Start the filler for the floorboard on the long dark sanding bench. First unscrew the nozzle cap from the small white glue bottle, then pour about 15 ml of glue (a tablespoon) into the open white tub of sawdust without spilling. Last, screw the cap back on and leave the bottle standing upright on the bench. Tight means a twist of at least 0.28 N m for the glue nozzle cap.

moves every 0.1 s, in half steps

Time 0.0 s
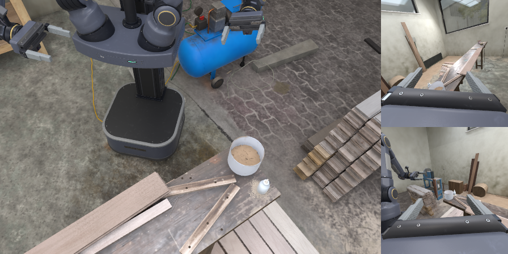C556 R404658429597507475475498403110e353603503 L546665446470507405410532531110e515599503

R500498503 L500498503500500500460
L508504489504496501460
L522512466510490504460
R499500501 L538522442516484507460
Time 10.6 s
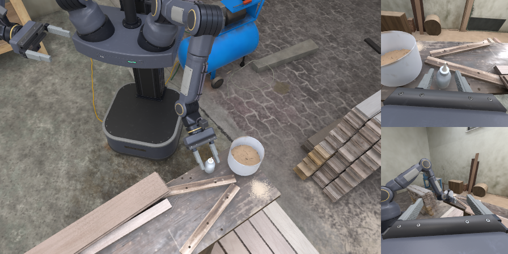C556 R404658429597507475475498403110e353603503 L525743369539549422411500455052e515640440

L500512500477500489500e534560488
L500508500482500490500e527548493
L500504503487500493500e518534496
hold
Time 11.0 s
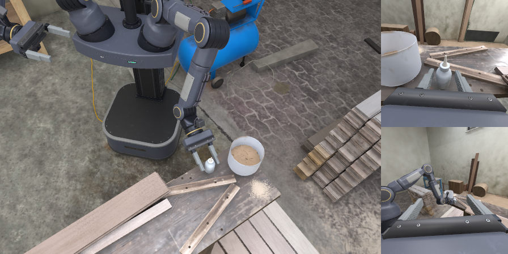C556 R404658429597507475475498403110e353603503 L525745369542538417411500455052e521650439

L500500503
hold
L499498501500500500495
L499498501
hold
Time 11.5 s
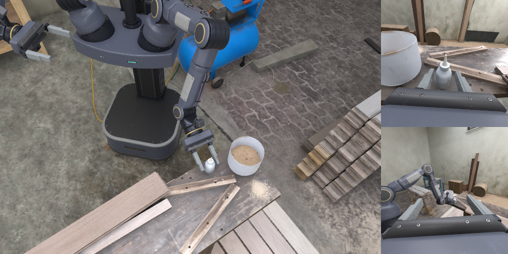C556 R404658429597507475475498403110e353603503 L525745369542538417411500455047e521650438

hold
L501498501500500500495
hold
L500498503500500500495
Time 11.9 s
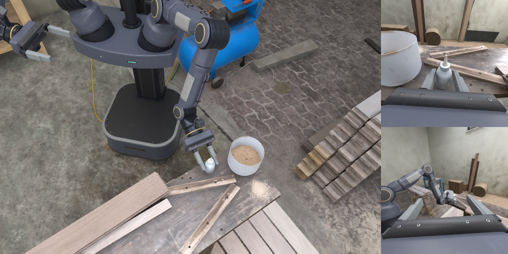C556 R404658429597507475475498403110e353603503 L526745369542538417411500455037e521650438

hold
L499498501500500500495
hold
hold
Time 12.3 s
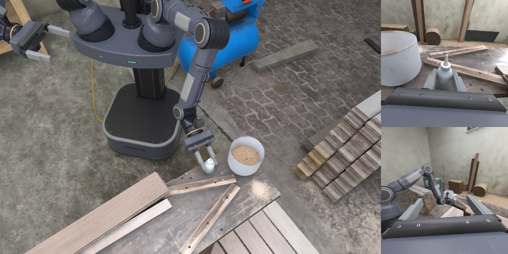C556 R404658429597507475475498403110e353603503 L525745369542538417411500455036e521650438

hold
L500498503499500499495
hold
hold
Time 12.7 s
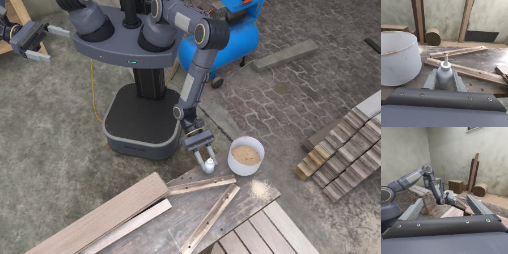C556 R404658429597507475475498403110e353603503 L525745369542537417411500455036e521651438

R510510484503500508500 L497480506501500501500e511488511
R518526464509500517490 L493460510e521472524
R528538449512502525500 L480446517500502500500e510458524
R532546442514502531481 L462444524500504500500e493454518
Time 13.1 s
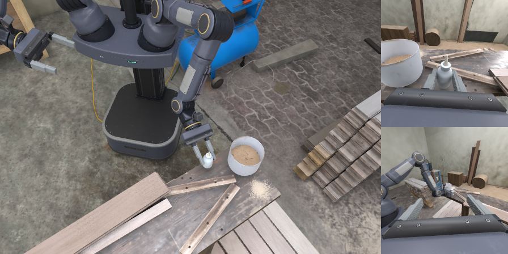C556 R408664420594522476475501403110e356604498 L522737372541538417410500456036e524645442

R532548442516502532500 L434460528500506500500
R532550442516504535472 L414482531500506500500
R532548445516504535500 L404494532500508500500
R532548450514504534489 L401494532500510500500
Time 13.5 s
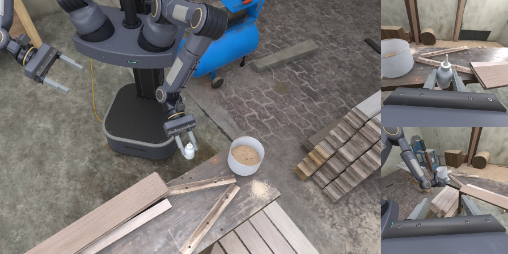C556 R415674409586545478473506404082e364606488 L506733377537538415408500460036e518641441

R532550456513506535500 L400494534500510500500
R534548460515506537491 L400494534500510500500
R532546467514506534500 L403496534500510500500
R532548470514506534490 L401496532499510499500e440514472
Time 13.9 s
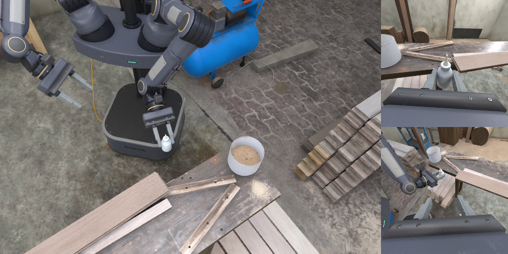C556 R423686398568571482466509406056e376609480 L482732385530539413405500468036e509643436

R532548476513506535500 L400498534499512499500e436516474
R534546480513506535491 L400498534500514500500
R534546488513506535500 L403498534500514500500
R535546493513506535490 L401498532500512500500
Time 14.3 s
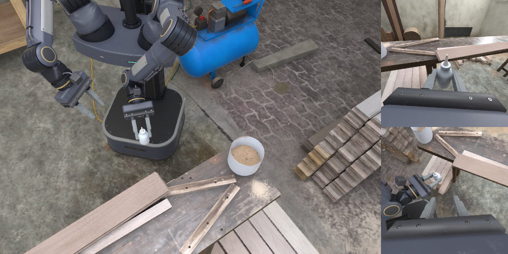C556 R430697394547588488460509409037e393614474 L461732392521538410403501477036e495647431

R534540500512508537500 L413498529500512500500
R535534504512508537500 L425498525500510500500
R537532511510508535500 L448498519499508501500
R536536515510508535500 L465500513
